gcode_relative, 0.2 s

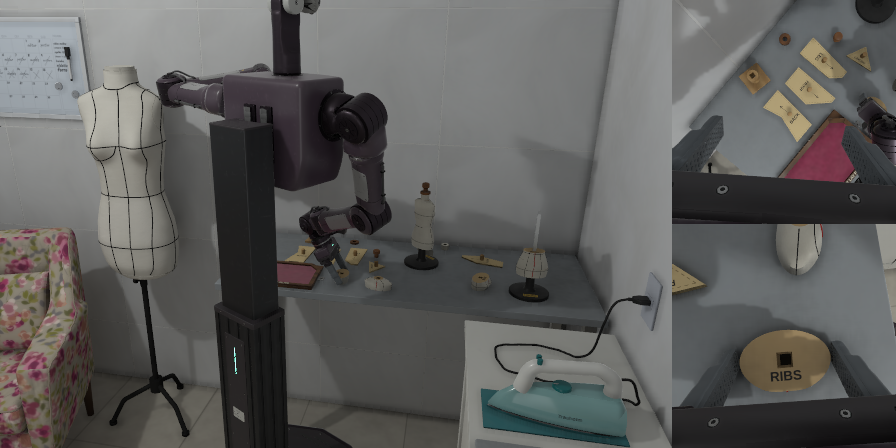R 336 57 20, 23 -43 -87, -88 -47 0, 84. L 401 333 392, 35 -15 -92, -43 -90 -1, 110. Base. Camera -967 -1040 816, 71 61 -34, 65 -76 0

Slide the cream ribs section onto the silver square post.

T1 G91 G1 X-0.9 Y-0.3 Z-0.4 A-0.3 B0.1 C-0.1 S80.5
